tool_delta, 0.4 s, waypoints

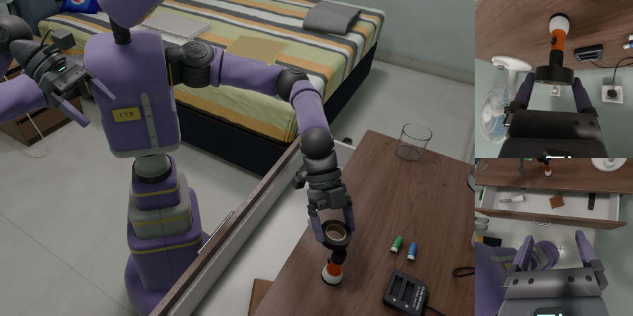R -257 371 539, 70 67 -25, -34 0 -94, 68. L 197 585 424, 22 77 -60, 93 1 36, 61. Camera 873, 0 68 74, 100 0 0

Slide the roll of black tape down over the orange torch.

R500501500500500500500 L490502523500500500490
